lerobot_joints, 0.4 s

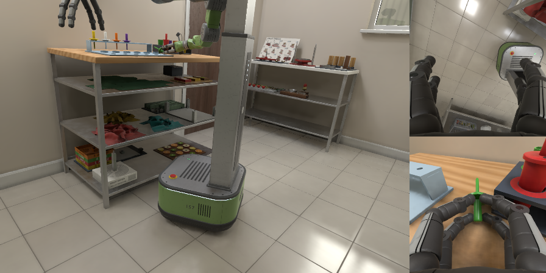R joints 59 -22 33 76 94 -72 25, 477 -455 888, 96 2 -27, 2 -100 0, 6, tips 18 -11 145, 18 11 145, -18 13 146, -18 -14 147. L joints 51 -22 90 48 113 156 152, 333 504 987, 0 0 -100, 0 -100 0, 126, tips 18 74 147, 18 -74 147, -18 -74 147, -18 74 147. Torso joints 738. Base. Camera -342 1299 962, 25 -91 -34, -95 -29 7
{"right_j1.pos": 59.4, "right_j2.pos": -22.5, "right_j3.pos": 33.2, "right_j4.pos": 76.0, "right_j5.pos": 93.6, "right_j6.pos": -71.6, "right_j7.pos": 24.6, "right_grip.pos": 4, "right_thumb_x.pos": 18.2, "right_thumb_y.pos": -11.0, "right_thumb_z.pos": 144.9, "right_index_x.pos": 18.4, "right_index_y.pos": 10.7, "right_index_z.pos": 145.1, "right_middle_x.pos": -18.4, "right_middle_y.pos": 13.2, "right_middle_z.pos": 146.5, "right_ring_x.pos": -18.4, "right_ring_y.pos": -13.7, "right_ring_z.pos": 146.6, "left_j1.pos": 50.6, "left_j2.pos": -21.9, "left_j3.pos": 89.9, "left_j4.pos": 47.8, "left_j5.pos": 113.0, "left_j6.pos": 156.0, "left_j7.pos": 152.4, "left_grip.pos": 100, "left_thumb_x.pos": 18.4, "left_thumb_y.pos": 74.0, "left_thumb_z.pos": 146.6, "left_index_x.pos": 18.4, "left_index_y.pos": -74.1, "left_index_z.pos": 146.5, "left_middle_x.pos": -18.4, "left_middle_y.pos": -74.1, "left_middle_z.pos": 146.5, "left_ring_x.pos": -18.4, "left_ring_y.pos": 74.1, "left_ring_z.pos": 146.5, "t1.pos": 738.5, "forward.pos": 0.0, "left.pos": 0.0, "turn_left.pos": 0.0}

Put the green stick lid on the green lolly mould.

{"right_j1.pos": 59.4, "right_j2.pos": -22.5, "right_j3.pos": 33.1, "right_j4.pos": 76.0, "right_j5.pos": 93.6, "right_j6.pos": -71.6, "right_j7.pos": 24.6, "right_grip.pos": 0, "right_thumb_x.pos": 18.2, "right_thumb_y.pos": -9.8, "right_thumb_z.pos": 144.2, "right_index_x.pos": 18.4, "right_index_y.pos": 9.9, "right_index_z.pos": 144.5, "right_middle_x.pos": -18.4, "right_middle_y.pos": 7.3, "right_middle_z.pos": 144.0, "right_ring_x.pos": -18.4, "right_ring_y.pos": -7.1, "right_ring_z.pos": 144.1, "left_j1.pos": 50.6, "left_j2.pos": -21.9, "left_j3.pos": 89.9, "left_j4.pos": 47.8, "left_j5.pos": 113.0, "left_j6.pos": 156.0, "left_j7.pos": 152.5, "left_grip.pos": 100, "left_thumb_x.pos": 18.4, "left_thumb_y.pos": 74.0, "left_thumb_z.pos": 146.6, "left_index_x.pos": 18.4, "left_index_y.pos": -74.1, "left_index_z.pos": 146.5, "left_middle_x.pos": -18.4, "left_middle_y.pos": -74.1, "left_middle_z.pos": 146.5, "left_ring_x.pos": -18.4, "left_ring_y.pos": 74.1, "left_ring_z.pos": 146.5, "t1.pos": 738.5, "forward.pos": -0.2, "left.pos": 0.0, "turn_left.pos": 0.0}
